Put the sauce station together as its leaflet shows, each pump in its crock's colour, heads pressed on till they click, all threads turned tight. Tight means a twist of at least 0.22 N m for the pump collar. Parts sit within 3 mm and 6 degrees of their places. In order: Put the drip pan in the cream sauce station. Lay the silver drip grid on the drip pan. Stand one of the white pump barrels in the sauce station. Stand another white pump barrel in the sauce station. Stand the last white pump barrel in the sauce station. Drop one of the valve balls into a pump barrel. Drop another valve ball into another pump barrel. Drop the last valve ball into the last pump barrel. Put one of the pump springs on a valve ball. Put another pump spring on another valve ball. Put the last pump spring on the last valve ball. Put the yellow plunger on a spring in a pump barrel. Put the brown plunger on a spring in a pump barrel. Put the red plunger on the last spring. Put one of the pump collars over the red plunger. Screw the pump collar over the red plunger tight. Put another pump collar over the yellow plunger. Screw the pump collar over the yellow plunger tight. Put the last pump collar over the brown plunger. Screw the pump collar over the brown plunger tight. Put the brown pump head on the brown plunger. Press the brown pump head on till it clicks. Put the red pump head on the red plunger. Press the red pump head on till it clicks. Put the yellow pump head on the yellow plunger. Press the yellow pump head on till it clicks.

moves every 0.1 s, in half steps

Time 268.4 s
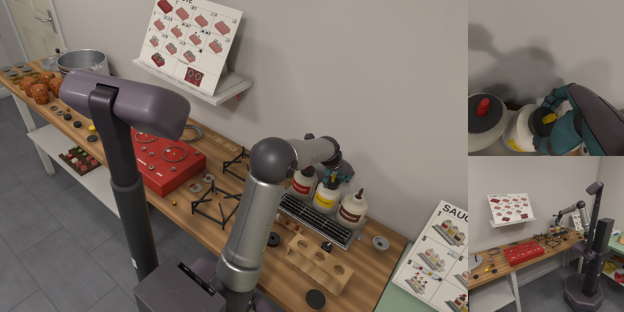C540 R599697453498600501588501548046t514516624i524577625m506577625r490543556l478542550e525607377

R498496500498630496500
R498496500496618496500t503510499m500495499
R498496500498584496500t501504500i500498500m500498500
R498498500498546498500t500499500i500501500m500501500
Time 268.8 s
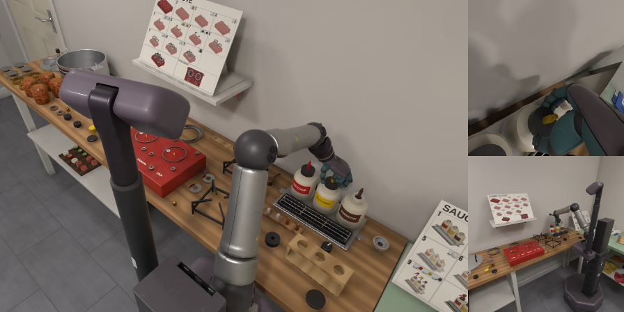C540 R599697453499600501599501483047t514516624i524577625m506577625r490543556l478542550e518614392

R498498500498484500500t500497500i500503500m500503500
R500500498498424500500t500495500i500505500m500504500
R500498496498386500500i500505500m500505500r500498504l500499503
R498498496500370500500t501497500r500499504
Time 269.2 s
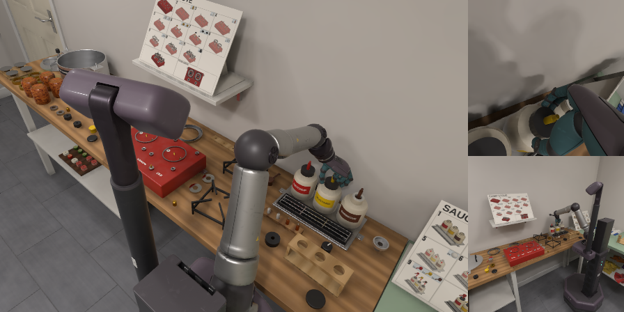C540 R599697453499600500600501501056t514511624i524582626m506582625r490543556l478542551e519611387

R498498498500372498500m500502500r500498507l501498506
R498498498502380498500l500499503
R500496498502390496500r500500504l501498504
R502496496502394498500r500500502l501499503
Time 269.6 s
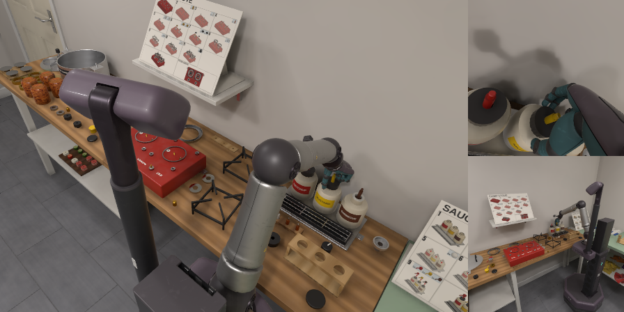C540 R599698453499600499578501562058t515510624i524583625m506584625r490541563l478540556e530606373

R502496496502394498500r500500502
R502494498502394498500l500500502
R502494498504384500500r500500502
R500492500504370500500r500499501e647572435
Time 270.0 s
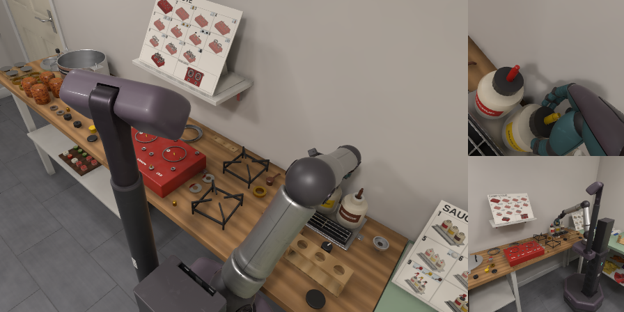C540 R599698453500600498532501595058t515510624i524583625m506584625r490541565l479539559e547609361

R502492498504358502500e655596458
R502492498504350502500
R504494496504356502500
R502496494504372502500
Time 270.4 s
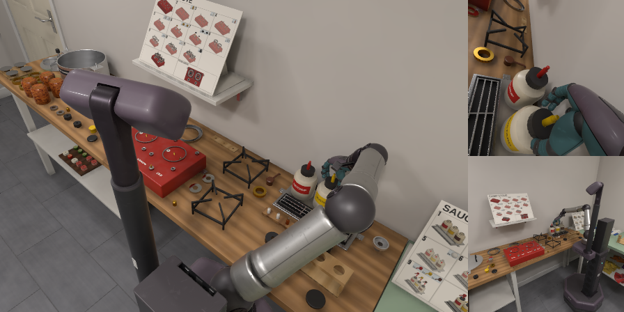C540 R599697454501600499457501590058t515510624i524583625m506584625r490540566l478539559e569624358

R500500494502404502500t500506500i500495500m500495500
R500500494500442502500
R498500496i500495500m500495500
Rt500501500i499500500m500499500
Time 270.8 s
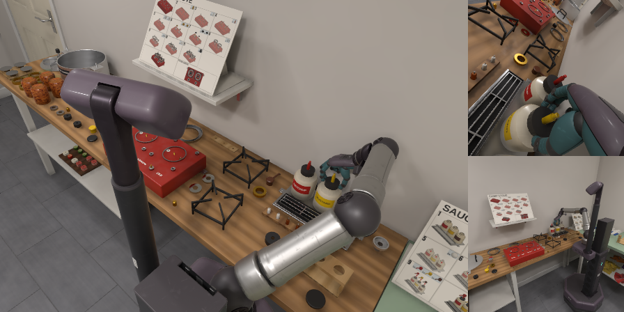C540 R599697453500600500425500566051t515514624i524579626m506579625r490540566l478539559e576634364

R498498498500496500500t500505500i500499500m500499500r500501499l500500499
Rt500509499i500497499m500497499r500500497l501500497
Rt500511499i500496499m500496499
Rt500512499i500494500m500494499r500500497l501501497
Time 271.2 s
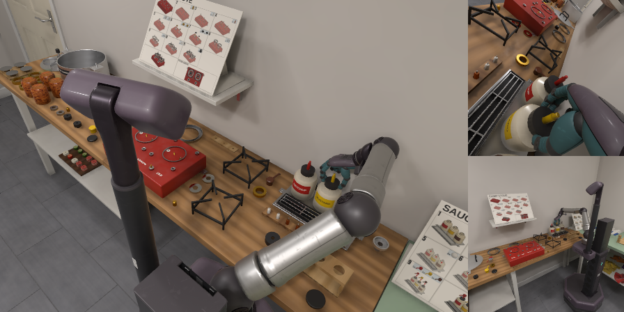C540 R600697453500600500423500564047t515516624i524578625m506578625r490540564l479539558e576635364

Ri499494500r500500497l501501497
R498498500500526500500r500500497
R498500500500570500500t500512498r500500497l500500498
R498500500500612500500t500512498r500500497l500500498
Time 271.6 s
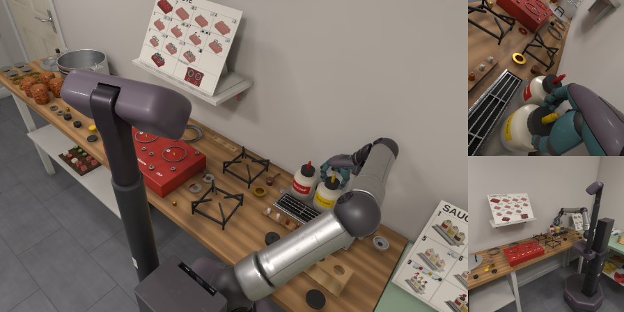C540 R600697453500600500431500573046t516516625i524577626m506577625r490540560l479540554e575632362

R498500500502638500500t500511498i500496499m500496499l500500498
R498500498502646500500r500501498l500501498
R498500498502646500500t501511499i500498500m500497500
R498500498502640500500t502513498i499497499m500496499r500501499
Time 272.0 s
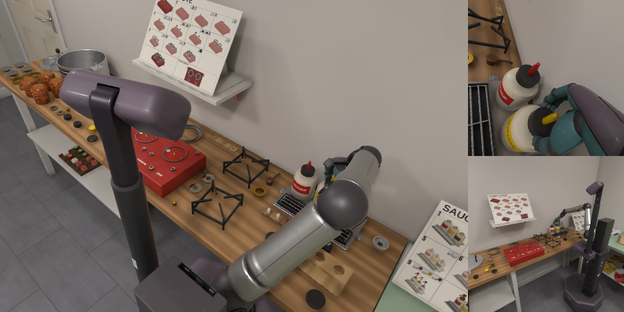C540 R599697453500600499500501600046t514515624i524576625m506577625r490541558l479541552e558615356

R498498498502628498500r499501499l500501499
R498498498502616498500i499496500
R498498500502606498500t503512499r499501499
R498496500502604498500
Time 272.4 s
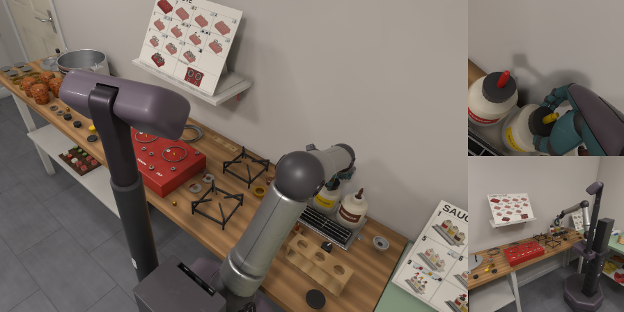C540 R599698453499600499556501583046t514516624i524577625m506577625r490541557l478542551e537607367

R498496500500602498500
R498496500500608498500t504512499r500502499
R500496500498622498500
R500496500498632498500
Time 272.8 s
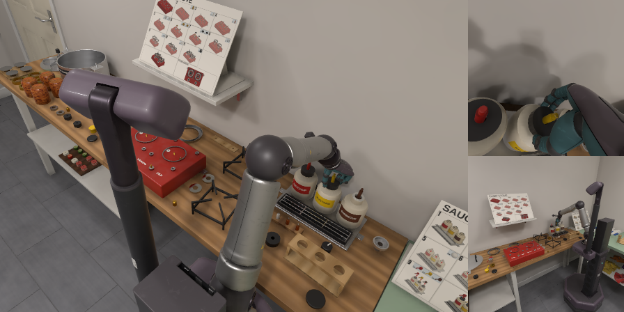C540 R599697453498600501595501532046t515517624i524577626m506578625r490543556l478542551e523608380

R500496500498626496500
R498496500498602496500t501507499i500497499m500497499
R498498500498564496500t500501500i500499500m500499500
R498498500498516498500t500498500i500502500m500502500
